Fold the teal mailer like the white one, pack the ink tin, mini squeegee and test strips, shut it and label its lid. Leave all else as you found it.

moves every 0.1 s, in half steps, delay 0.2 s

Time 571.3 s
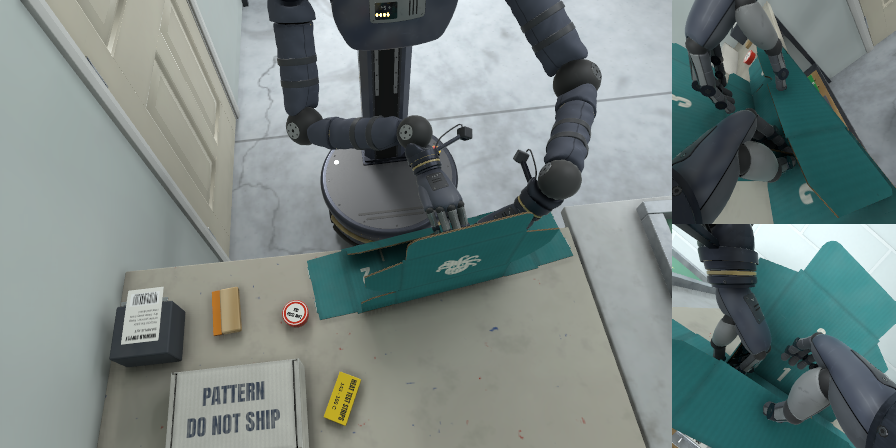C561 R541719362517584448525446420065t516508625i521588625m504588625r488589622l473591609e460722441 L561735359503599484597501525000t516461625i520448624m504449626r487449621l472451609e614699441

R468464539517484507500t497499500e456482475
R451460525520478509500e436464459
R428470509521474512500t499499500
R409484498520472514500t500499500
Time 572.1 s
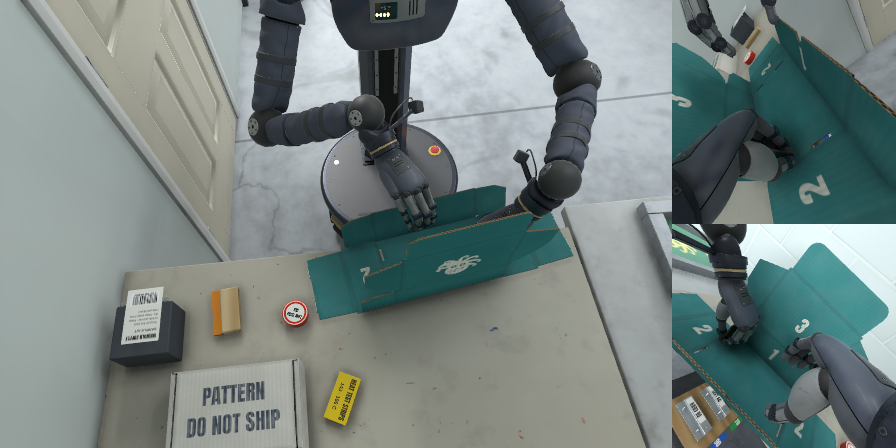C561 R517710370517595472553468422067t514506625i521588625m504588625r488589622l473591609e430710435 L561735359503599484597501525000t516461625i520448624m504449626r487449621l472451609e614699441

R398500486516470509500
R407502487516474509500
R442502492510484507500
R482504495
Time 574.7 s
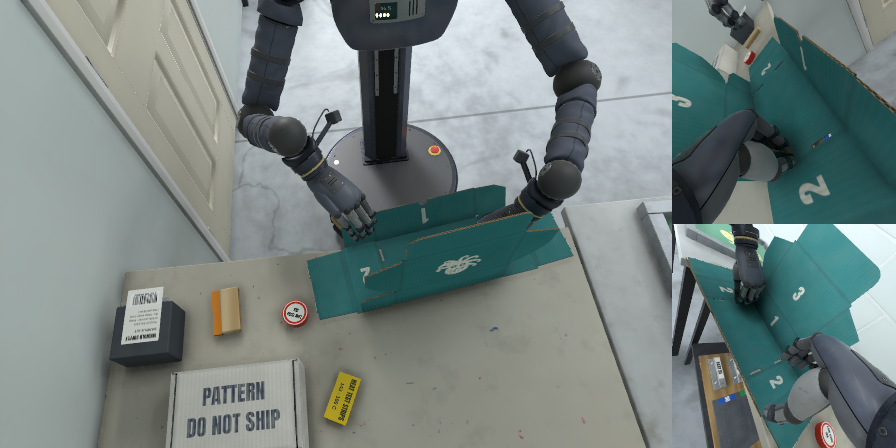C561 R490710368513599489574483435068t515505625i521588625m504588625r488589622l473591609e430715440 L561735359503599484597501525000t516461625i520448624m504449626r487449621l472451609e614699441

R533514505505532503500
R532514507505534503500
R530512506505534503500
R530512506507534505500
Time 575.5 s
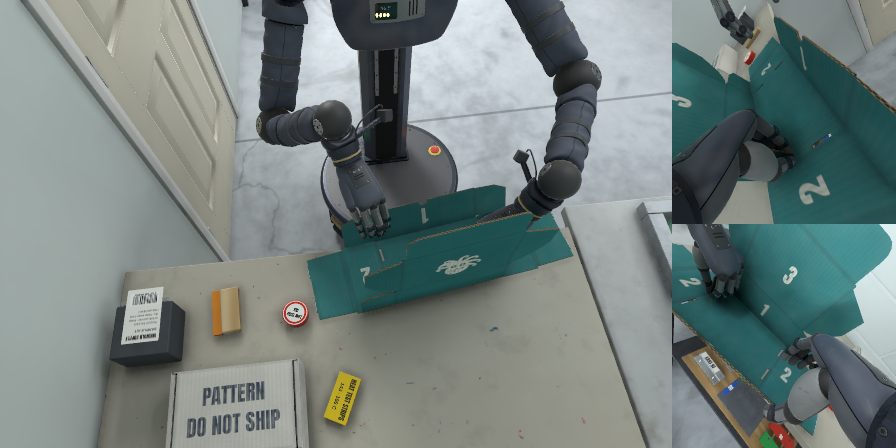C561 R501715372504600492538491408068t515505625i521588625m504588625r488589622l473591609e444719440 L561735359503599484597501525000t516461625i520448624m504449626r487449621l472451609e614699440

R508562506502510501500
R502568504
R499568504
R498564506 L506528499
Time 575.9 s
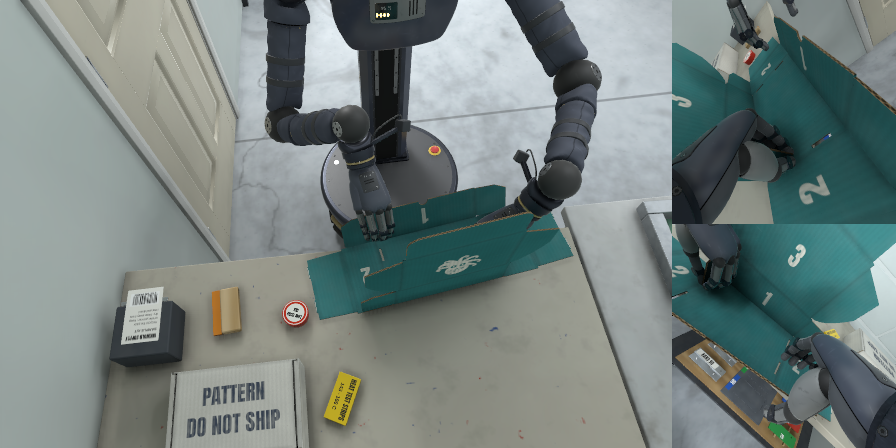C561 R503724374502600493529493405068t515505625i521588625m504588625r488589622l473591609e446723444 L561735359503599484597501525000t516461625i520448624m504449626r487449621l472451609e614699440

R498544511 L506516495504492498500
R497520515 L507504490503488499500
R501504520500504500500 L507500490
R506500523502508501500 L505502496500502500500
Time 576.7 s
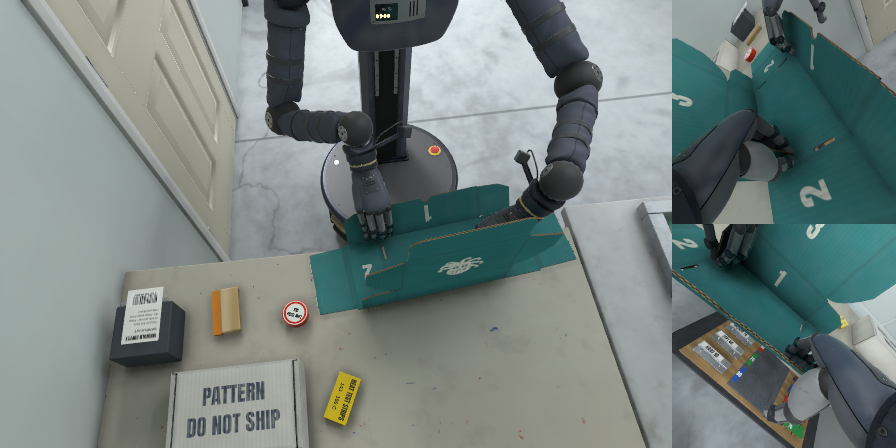C561 R504735382502600493523493403070t515505625i521590625m504590625r488589622l473591609e445728456 L562735358504599485597500524000t516460624i520447625m504448626r487449621l472451609e614698440

R507502524502510501500 L502504501500508500500i500510496r501502499l501501500
R506502523502508501500i500497500 L502504501500508500500
R503502514m500498500 L502504501500506500500
R502498504500502500500i499496500
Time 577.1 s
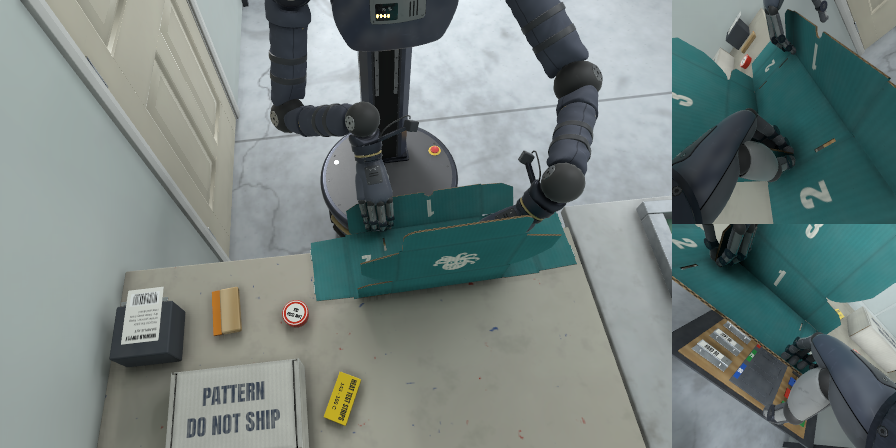C561 R505735387501600493516493402069t515505625i521590625m504589625r488589622l473591609e447730459 L561735359503599485598500518000t516460624i521447625m504448626r488449621l472451609e614698439

R502482489m500498500 L501510498
R503460478e501482452 L501518498
R503432475i500500501m500501500e498470428 L504524498
R499414480i500502500m500501500e509466426 L504530498
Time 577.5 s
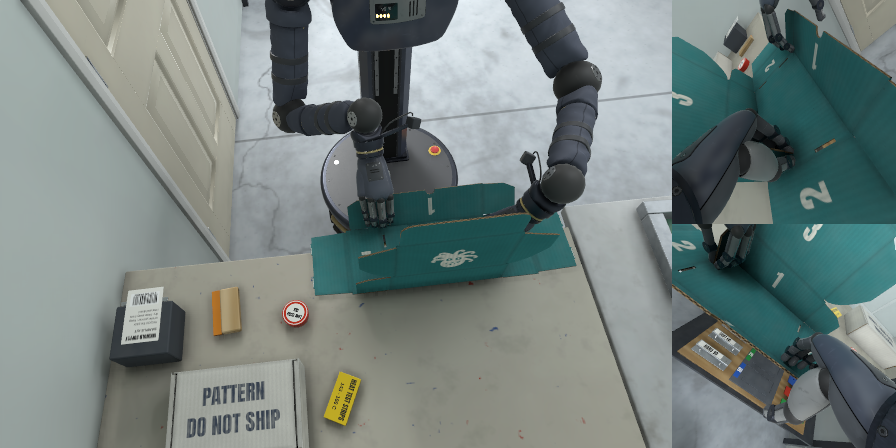C561 R506731386501600493515493401066t515505625i520586625m504587625r488589622l473591609e448728455 L561735359502599484599501516000t516460624i521447625m504448626r488449621l473451609e614698439

R495412482501492498500
R489426480498482499500 Li500508497r500501500
R478456475497472498500
R471482475497466498500
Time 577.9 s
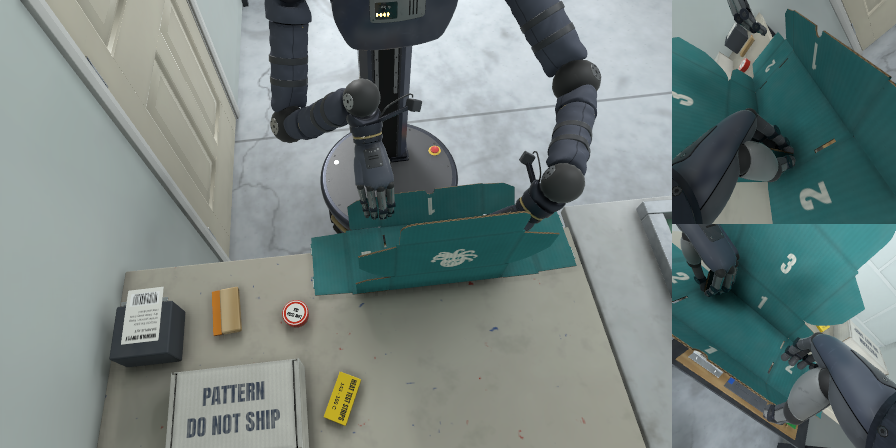C561 R504713383502600492521492403068t515505625i521588625m504588625r488589622l473591609e449722442 L561735359502599484599501517000t516460624i521447625m504448626r488449621l473451609e613698439

R467498477497464498500
R467502477495462497500
R468502476495462497500
R468502476495464497500
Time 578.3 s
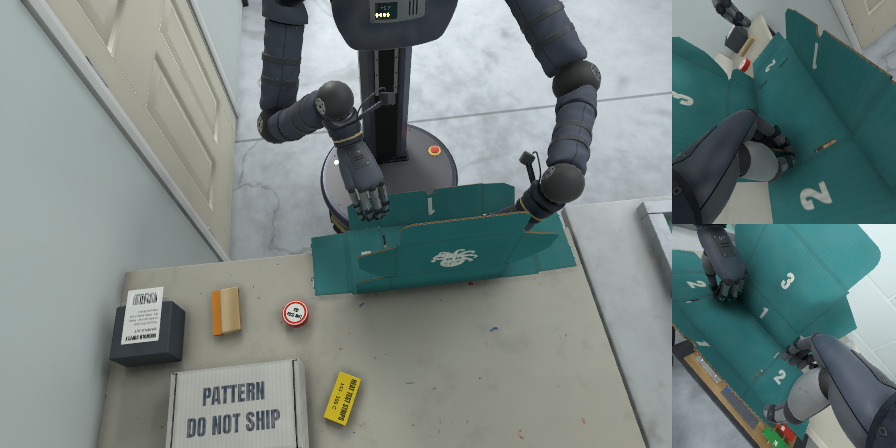C561 R498711379506599490545488412068t515505625i520588625m504588625r488589622l473591609e439720442 L561735359502599483599501517000t516460625i521447625m504449626r488449621l473451609e613698439

R470502477495464497500
R471502478495466497500
R482502483497478498500
hold
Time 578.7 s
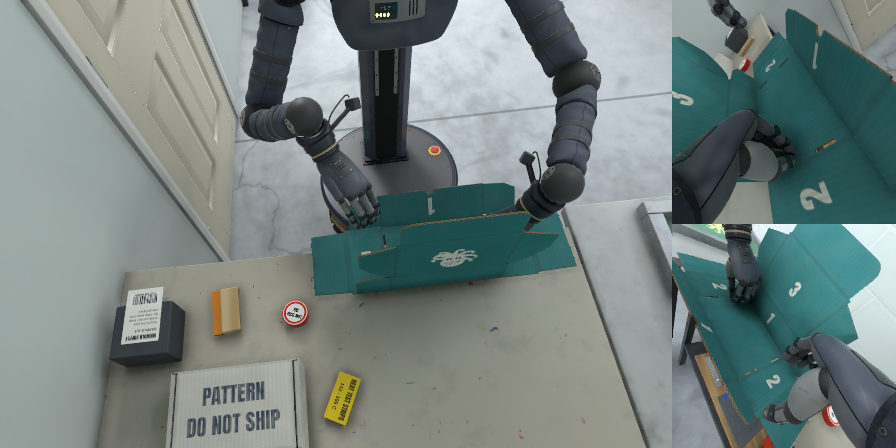C561 R491710375511599488567484427068t515505625i520588625m504588625r488589622l473591609e430717443 L561735359502599483599501517000t516460625i521447625m504449626r488449621l473451609e613698439

hold
hold
R481530470510492500500t500507500i501494500m500495500r500495500l500495501
R461558444517484500500t500509500
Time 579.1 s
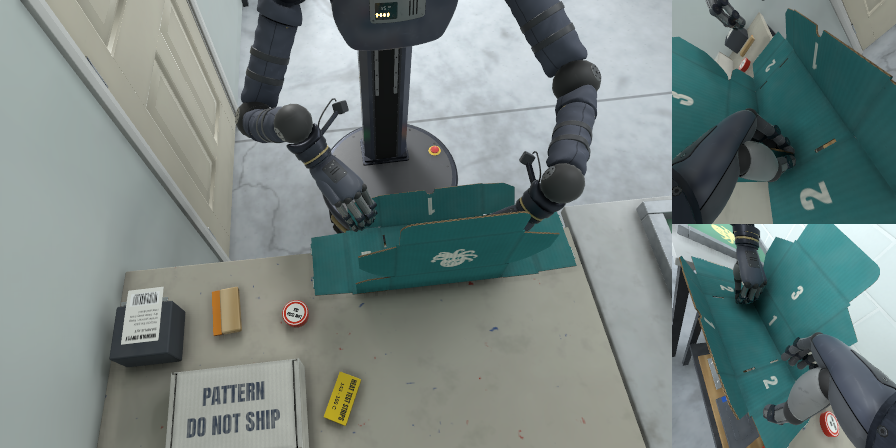C561 R491710374512599488569483430068t515505625i520588625m504588625r488589622l473591609e429716443 L561735359502599483599501517000t516460625i521447625m504449626r488449621l473451609e613698439

R449572429523482499500t500503500i500494500m500495500r500495500l500496500
R451572430523482499500t500503500i500496500m500495500r500495500l500497500
R456566429520482499500t500501500i500498500m500499500r500495500l500496500
R464556425517484500500t500509499i500496500m500498500l500497500
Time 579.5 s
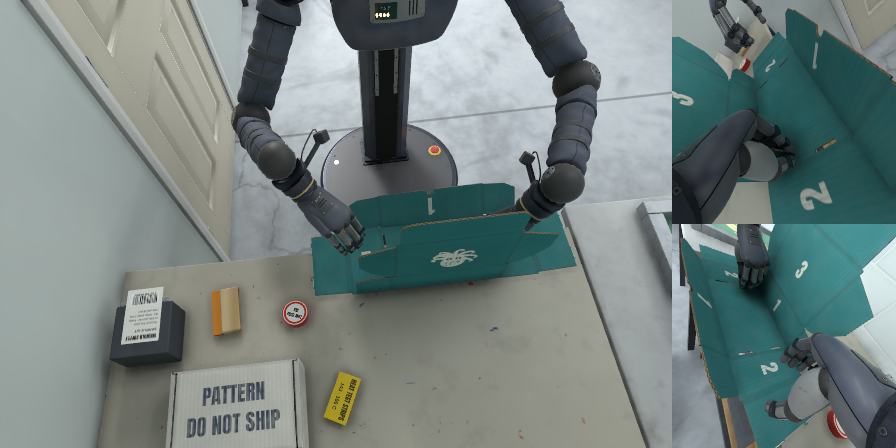C561 R481723362513599504577492437055t515511625i521581625m504582625r488583622l473585609e428712438 L561735359502599483599501517000t516460625i521447625m504449626r488449621l473451609e614698439

R480538419513492499500t500500499i500499500
R494522413506498499500t500507499i500495500m500496500
R503512415503500499500t500498500i500501500m500499500
R511510423503500499500
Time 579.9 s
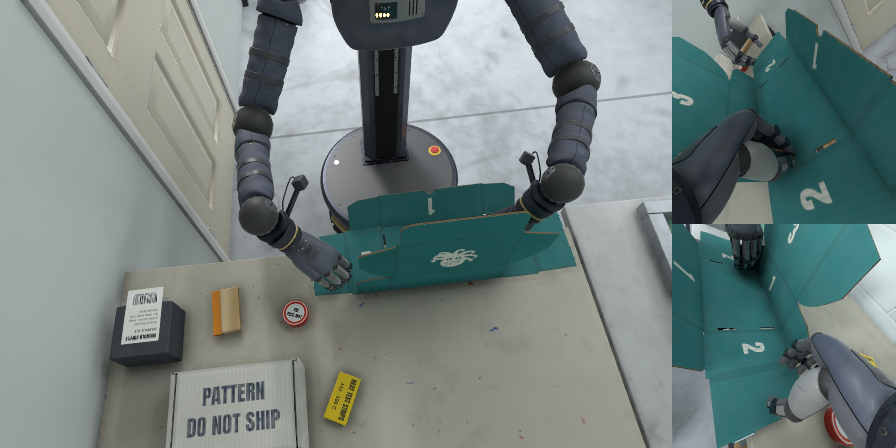C561 R476731347514598514582496443048t515516624i521578625m504580625r488580622l473582609e434703426 L561735359502599483599501517000t516460625i521447625m504449626r488449621l473451609e614698439

R533510455
R550510491
R540508523
R521504544
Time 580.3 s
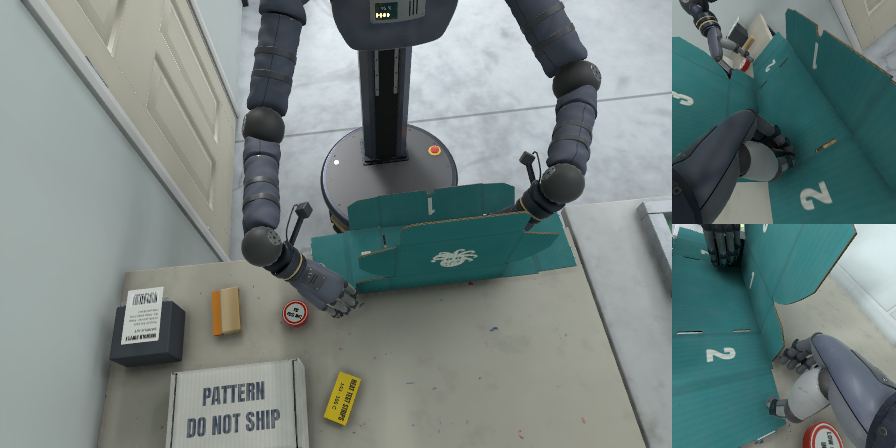C561 R482732338515598516582497443049t515515624i521579625m504580625r488580622l473582609e442696418 L561735359502599484599501517000t516460625i521447625m504449626r488449621l473451609e614698439

R512504557500502500500
R518504558500504500500
R532502553496506502500
R543502547492512504500i500499500
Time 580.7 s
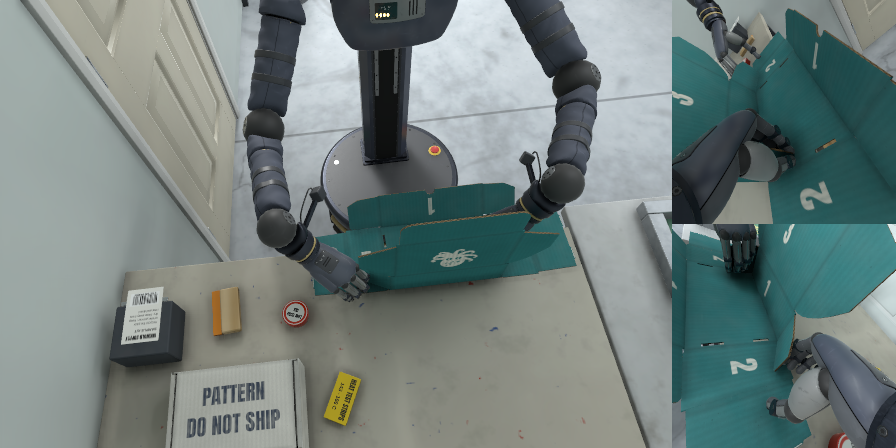C561 R486732347515598514582496442050t515515624i521580625m504580625r488580622l473582609e439703424 L561735359502599484599501517000t516460625i521447625m504449626r488449621l473451609e613698439

R552502538488520507500
R557500530487526505500i500499500
R561498520485530504500i501499500
R561500510485534504500e540534527
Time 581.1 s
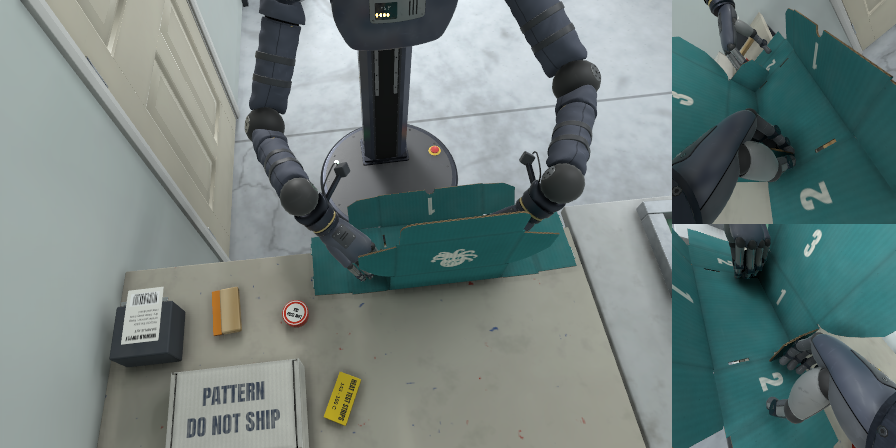C561 R495732357512599505574495433050t515515624i521579625m504580625r488580622l473582609e437712433 L561735359502599484599501517000t516460625i521447625m504449626r488449621l473451609e613698439

R556500500488536504500
R554500491489536505500
R549498485491536503500i500501500e541506497
R544500482492534502500e530496489
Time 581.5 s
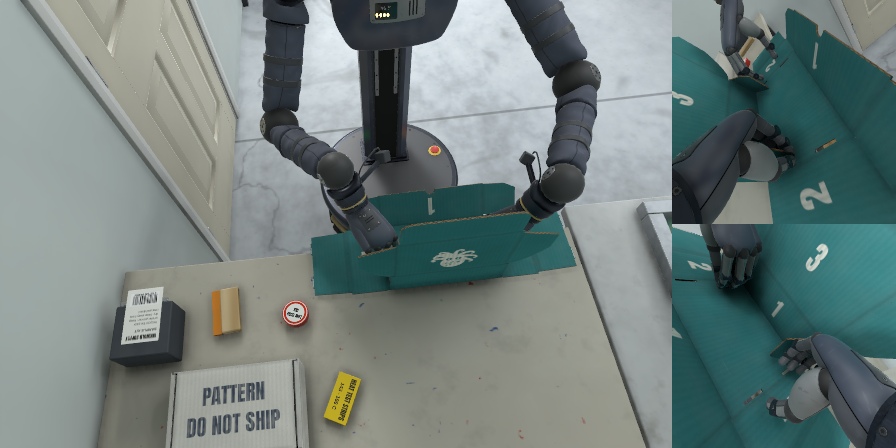C561 R508731359509599491553488416049t515515624i522579625m504579625r488580622l473582609e447720440 L561735359502599483599501517000t516460625i521447625m504449626r488449621l473451609e613698439

R537500477493532500500e524490483
R533500477496528499500e522490481
R521502483497518501500e513492485
R508504491e505498493
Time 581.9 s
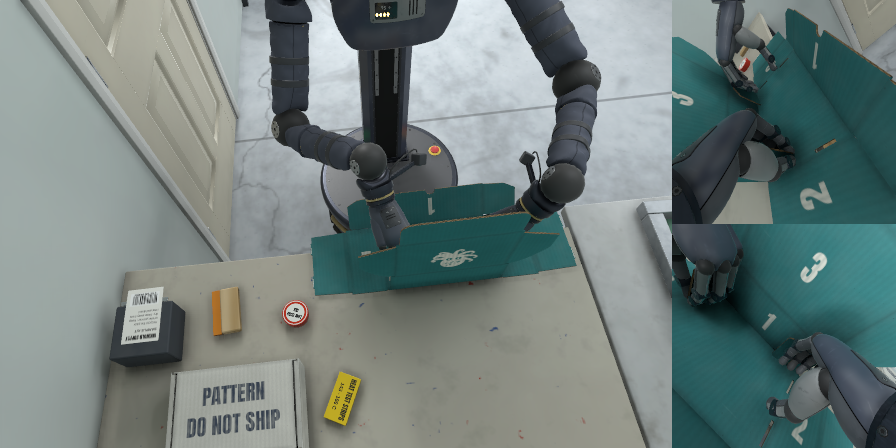C561 R516730355506599484532483407049t515515624i522579625m504579625r488580622l473582609e453719437 L561735359502599483599501517000t516460625i521447625m504449626r488449621l473451609e613698439

hold
hold
hold
R491500513t500491500i499508500m500510500r500508500l500508499e478498504 L509536497
R482494534t500490500i499509500m500513499r500509500l500507500e465502512 L515540493504498498500
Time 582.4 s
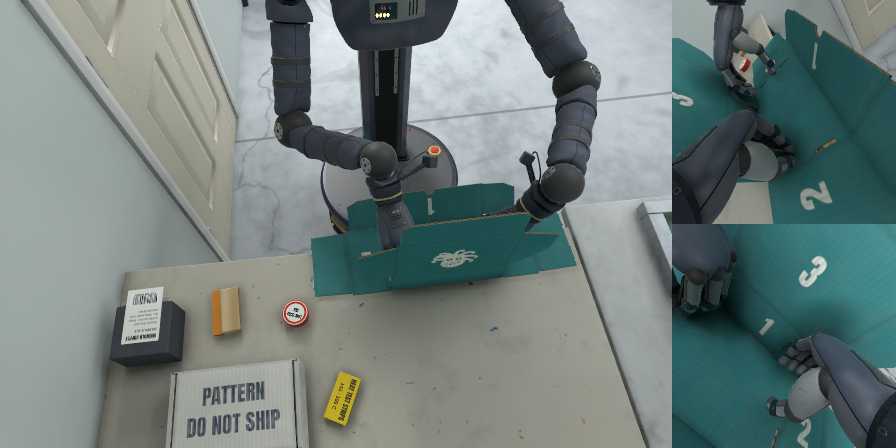C561 R517730355505598483529482406049t515515624i522579625m504579625r488580622l473582609e453719436 L561735359502599483599501517000t516460625i521447625m504449626r488449621l473451609e613698439

R481476542498498499500m500513499 L515540493
R489462541497498498500i500503500m500508499
R504446544491500496500r500501500l500502499
R519440550486502495500m500499500
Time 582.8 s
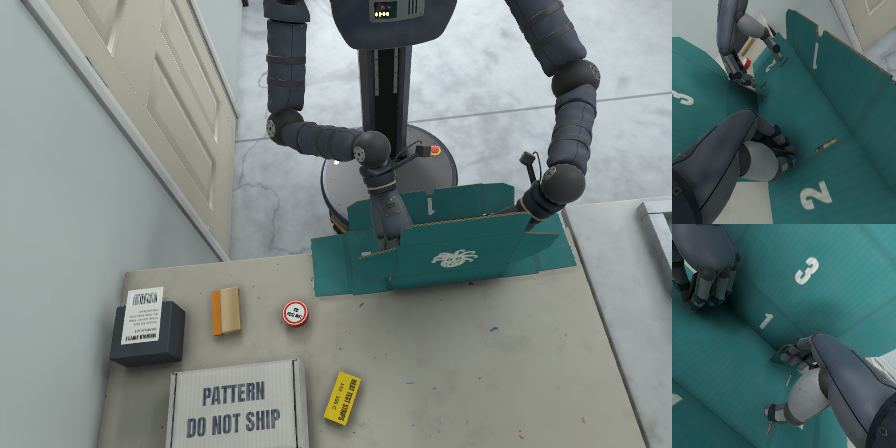C561 R513726362506598481529481406069t515506624i521588625m504592625r488588622l472589609e447719439 L561735359502599484599501517000t517460624i522447625m504449626r488449621l473451609e613698439

R540458561483502496500m500495501e513514516
R559482569482504495500e519518522
R570496575479504495500e518516520
R571500573479504495500l499503499e520512514
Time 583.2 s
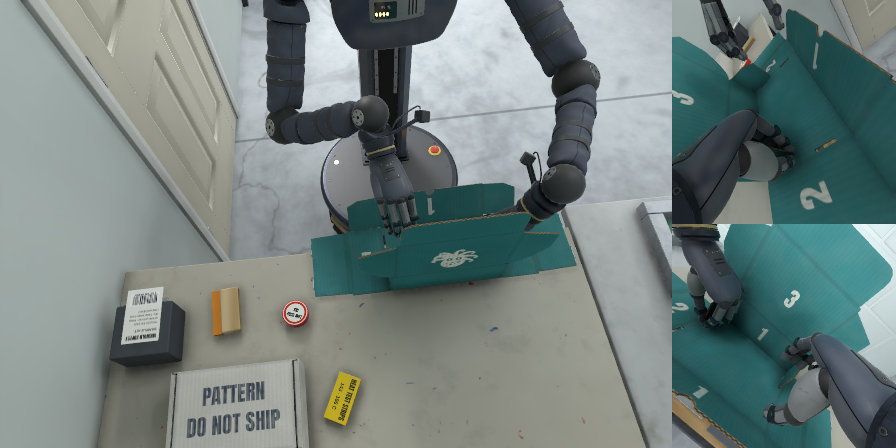C561 R517715373508596472528471408070t515505624i521588625m504592625r488589622l473588609e448721441 L561735359502599484599501517000t517460624i522447625m504448626r488449621l473451609e613698439

R566512562480504494500e524516521 L515540493502498497500
R560526546480504494500e525522534
R551544521479504495500e514520536
R542550495481504496500e506512526
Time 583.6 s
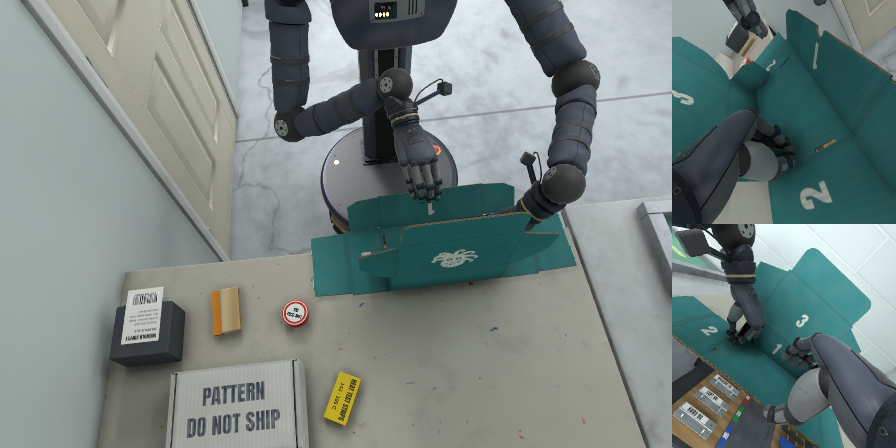C561 R530714389511589456523455414069t515505624i521588625m504589625r488589622l473588610e452725446 L561735359501599484599501517000t517460624i522447625m504448626r488449621l473451609e613698439

R527530460489502498500
R517502432
R512480419503500499500
R511476420506500502500
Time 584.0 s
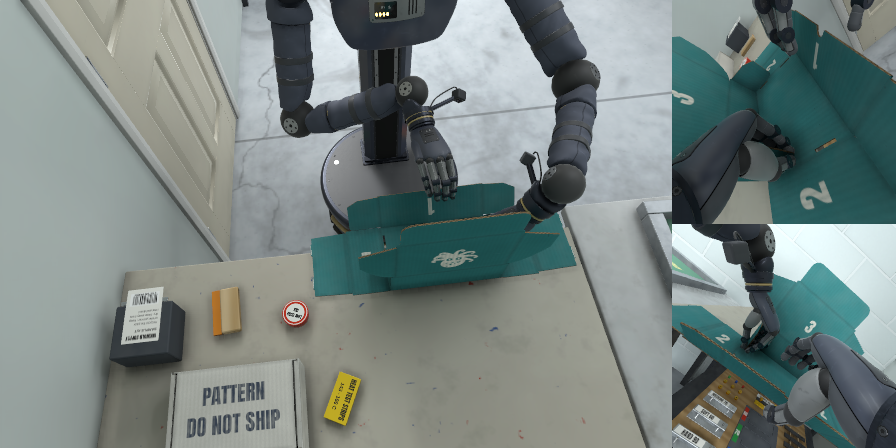C561 R539721388513582444519443420069t515505624i521588625m504589625r488589622l473588609e456726449 L561735359501599484598501517000t517460624i522447625m504448626r488449621l473451609e613698439

R509484424506500502500e516474452
R508498425506500502500t500502501
R507510432t500503501
R506520441t500504501
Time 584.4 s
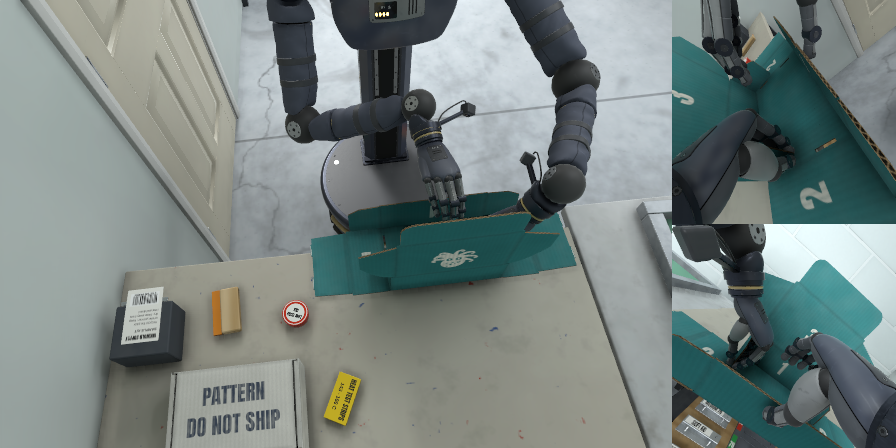C561 R541717375512584447519445418071t515503624i521588625m504589625r488589622l473588609e459723441 L561735359501599484598501517000t517460624i522447625m504448626r488449621l473451609e613698439

R506526448498498499500t500506500
R506528456
R504520469t499507500
hold
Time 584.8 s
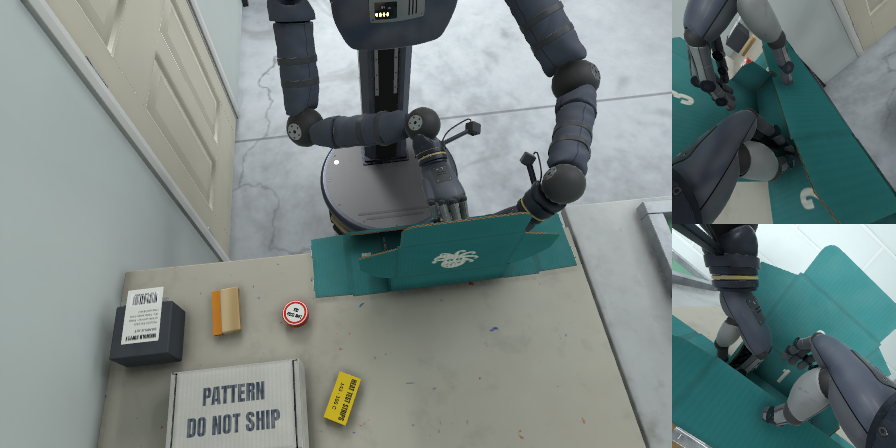C561 R542719362513584448520446418071t515502624i521588625m504589625r488589622l473588609e461719437 L561735359502599484598501518000t517460624i522447625m504448626r488449621l473451609e613698439

Rt500509501
hold
Rt500510501
Rt500510500
Rt500511500
hold
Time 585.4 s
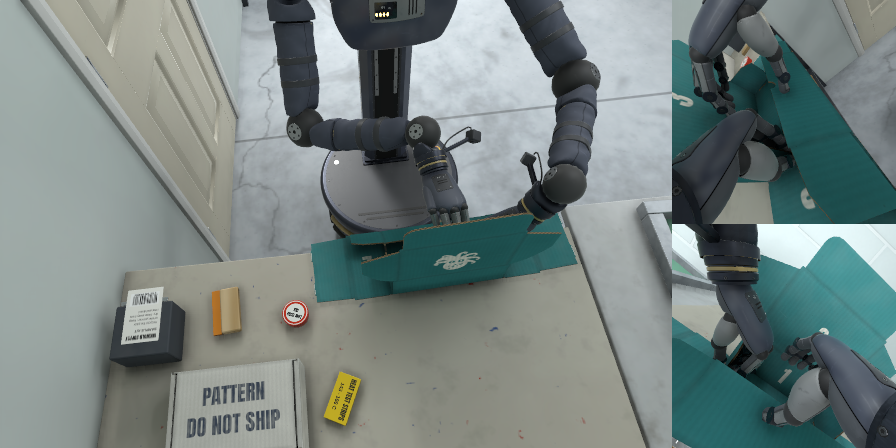C561 R542720361513584448520446418071t515503624i521588625m504589625r488589622l473589609e461719436 L562735358502599484598501518000t517460624i522447625m504448626r488449621l473451609e613698439

Rt500510500
hold
R501510491t500509500
Rt500509500
R501508496
R499492516503494502500 L512536496502496497500
R493474539508486503500e473494494 L515532496502494497500
